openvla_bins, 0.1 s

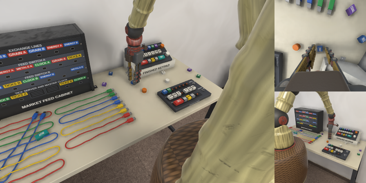R -22 -73 912, -3 76 64, -74 -45 50, 36. Base. Camera 570, 3 -76 -65

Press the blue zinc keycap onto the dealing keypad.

128 129 129 127 127 127 30 128 128 128
